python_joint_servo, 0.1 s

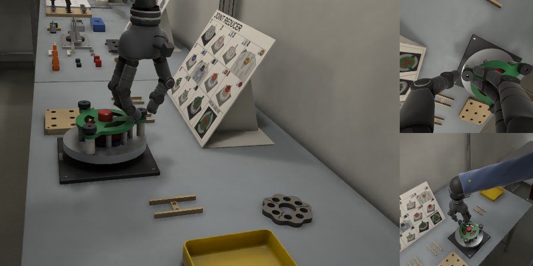R joints -5 141 2 121 -54 39 -46, 561 -505 118, -1 0 -100, -100 -5 1, 26, tips 0 -25 176, 15 24 178, -15 24 177. Torso joints 410. Base. Camera 140 -1259 450, 56 72 -41, 81 -58 8
arm.servo_j([-0.092, 2.468, 0.030, 2.107, -0.943, 0.685, -0.802])
arm.gripper.move(0.026)
arm.move_thumb(0.000, -0.025, 0.176)
arm.move_index(0.015, 0.024, 0.178)
arm.move_middle(-0.015, 0.024, 0.177)
torso.move(0.410)
base.move(0.000, 0.000, 0.000)

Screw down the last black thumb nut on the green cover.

arm.servo_j([-0.081, 2.500, -0.008, 2.114, -0.884, 0.693, -1.206])
arm.gripper.move(0.027)
arm.move_index(0.015, 0.023, 0.178)
